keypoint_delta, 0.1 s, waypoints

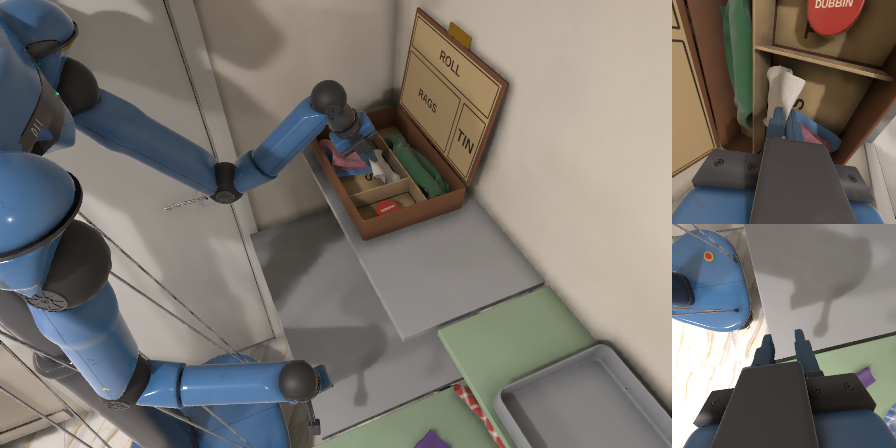R -107 1074 423, 6 95 32, 92 -18 35, 31. L 41 745 855, 38 90 20, -85 43 -30, 6. Base. Camera 1196, -4 75 65, 100 5 0

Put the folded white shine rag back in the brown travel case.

R499500500502500500502500500 L492502497503498501495502498 B500500500
